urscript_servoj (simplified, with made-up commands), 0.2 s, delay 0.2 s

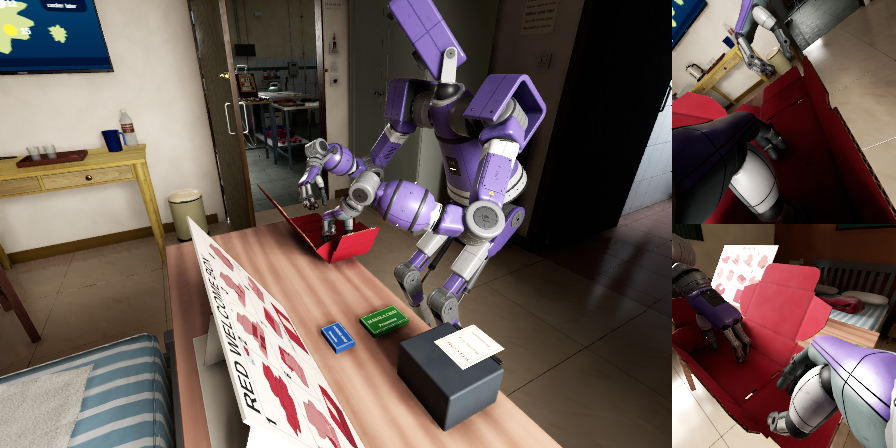R joints 40 31 3 114 68 -80 3, 470 -171 824, -13 49 -86, 91 40 9, 30, tips 15 24 124, 21 69 125, 4 70 125, -12 70 122. L joints 70 28 -44 101 60 -73 -31, 509 34 777, 10 3 -99, -25 97 0, 71, tips 14 -6 125, 24 -96 125, 6 -88 125, -10 -41 60. Torso joints 349. Base. Camera 906 816 1254, -41 -81 -43, -89 46 -2
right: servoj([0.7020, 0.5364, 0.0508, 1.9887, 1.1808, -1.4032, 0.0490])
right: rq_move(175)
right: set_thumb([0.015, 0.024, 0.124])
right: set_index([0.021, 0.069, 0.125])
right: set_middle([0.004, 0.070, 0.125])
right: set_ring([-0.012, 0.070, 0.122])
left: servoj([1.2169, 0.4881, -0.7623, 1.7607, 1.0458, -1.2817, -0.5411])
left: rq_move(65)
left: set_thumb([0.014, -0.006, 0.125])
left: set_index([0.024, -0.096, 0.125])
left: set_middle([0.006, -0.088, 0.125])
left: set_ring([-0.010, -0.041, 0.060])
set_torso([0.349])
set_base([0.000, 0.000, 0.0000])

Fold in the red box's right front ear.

right: servoj([0.5114, 0.4640, 0.1809, 2.1214, 1.0678, -1.3023, 0.2720])
right: rq_move(174)
right: set_ring([-0.012, 0.069, 0.122])
left: servoj([1.2016, 0.4891, -0.7711, 1.7364, 1.0368, -1.2654, -0.5617])
left: rq_move(56)
left: set_thumb([0.015, -0.002, 0.125])
left: set_index([0.024, -0.092, 0.126])
left: set_middle([0.006, -0.093, 0.125])
left: set_ring([-0.010, -0.041, 0.061])
set_base([0.000, 0.000, 0.0002])
